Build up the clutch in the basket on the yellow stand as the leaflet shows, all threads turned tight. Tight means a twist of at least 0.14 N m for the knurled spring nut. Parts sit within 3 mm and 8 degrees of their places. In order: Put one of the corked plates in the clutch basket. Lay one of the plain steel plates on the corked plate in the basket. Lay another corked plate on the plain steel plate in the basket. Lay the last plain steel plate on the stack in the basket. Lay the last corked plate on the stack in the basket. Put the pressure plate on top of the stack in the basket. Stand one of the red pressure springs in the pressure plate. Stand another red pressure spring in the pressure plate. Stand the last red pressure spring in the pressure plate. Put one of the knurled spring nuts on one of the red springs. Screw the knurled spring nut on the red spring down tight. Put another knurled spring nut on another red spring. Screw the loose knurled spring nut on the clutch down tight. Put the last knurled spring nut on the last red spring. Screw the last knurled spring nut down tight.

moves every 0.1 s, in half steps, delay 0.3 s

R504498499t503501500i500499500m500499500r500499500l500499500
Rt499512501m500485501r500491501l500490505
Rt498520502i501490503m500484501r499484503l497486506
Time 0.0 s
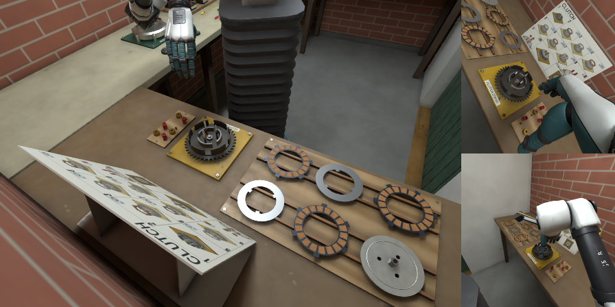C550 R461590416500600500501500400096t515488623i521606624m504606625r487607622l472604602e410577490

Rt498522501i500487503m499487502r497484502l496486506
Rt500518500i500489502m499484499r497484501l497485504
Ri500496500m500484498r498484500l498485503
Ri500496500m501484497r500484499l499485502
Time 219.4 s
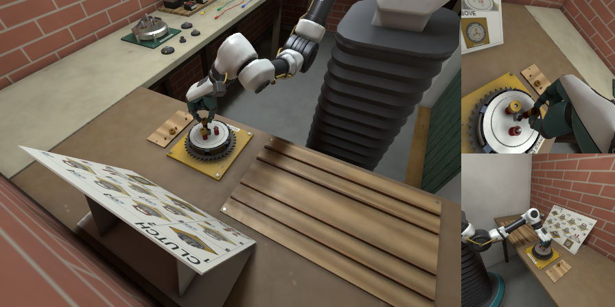C550 R468617384500600499407500536006t515532624i515562625m507545563r490544556l478542551e544594430

R504500499500514500500t502506498i501493498
R506502499500524500500t500502499i500497499
R506500499500508500500t500499500i500501500
R504500501500478498500t500496500i500503500
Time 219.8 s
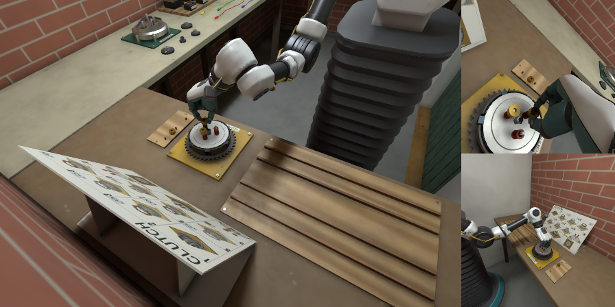C550 R468617384500600500409499541006t515532624i515562625m507545563r490544556l478542551e544594428

R505500503500440498500
R503498504500410500500t500498500
R502496502500392500500
R502496502500388500500
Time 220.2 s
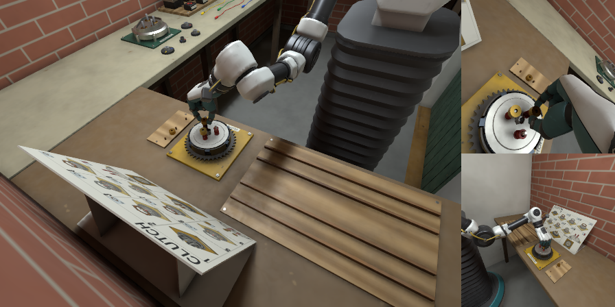C550 R469618384500600500408500539010t515530623i515566626m507545563r490544556l478542551e545595431

R502494500498388500500m500500501
R502496500498390500500t500499501m500499505r500499502l500500503
R502496500498388500500m500499506r500496503
R504496499500388500500m500498504r500497504l501498504
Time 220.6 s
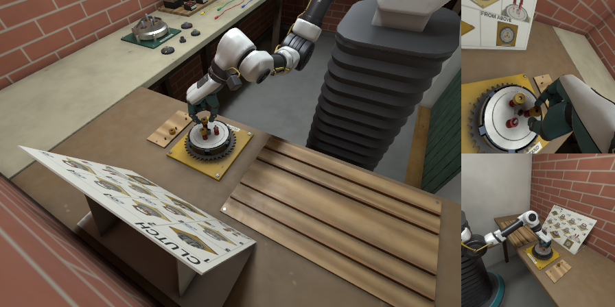C550 R469618384500600501405501469011t515529623i515566625m507545563r490544556l478542551e540599449

R504494499500388500500t500499500m500499504r500497504l500499503
R502494500498390498500m500499503r500500506l501497504
R500494500498392498500
R500494500500392498500m499500502l501499503
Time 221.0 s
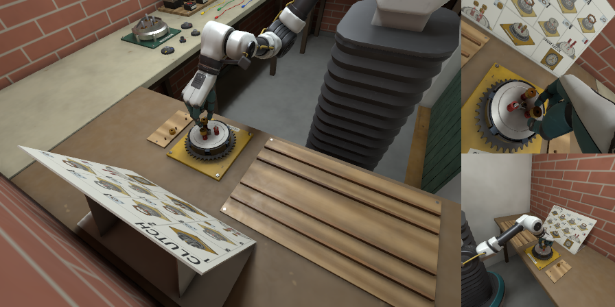C550 R469618384499600501453501412011t515528624i515566625m507543569r490540559l478541555e527593464

R500496500500392498500r500500502
R502496500500396498500m500501502
R502494500498426500500
R504494499498466500500
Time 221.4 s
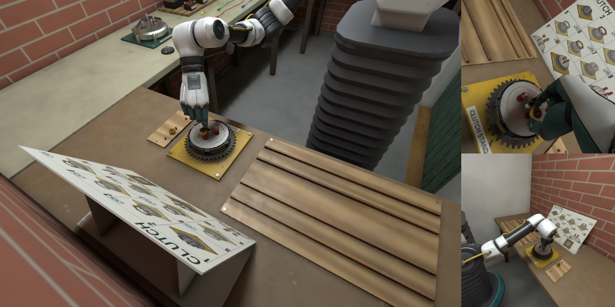C550 R469618384500600501525501403012t515527624i515566625m506542572r490540565l479539559e517583456

Rm500501501
hold
hold
hold
